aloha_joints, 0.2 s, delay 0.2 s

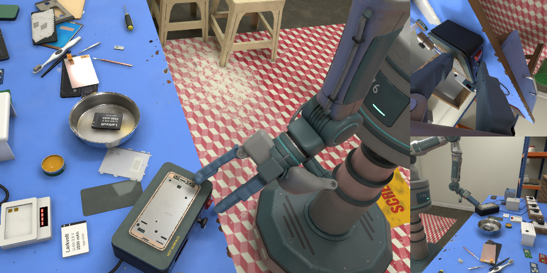R joints -18 61 126 7 -58 -32, 573 152 56, 76 14 -63, -49 76 -42, 50. Torso joints 264. Camera 744 438 643, -25 -58 -77, -96 28 10
[-0.318, 1.071, 2.192, 0.120, -1.015, -0.556, 0.56, 0.264]

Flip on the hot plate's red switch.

[-0.318, 1.082, 2.184, 0.120, -1.019, -0.555, 0.55, 0.264]
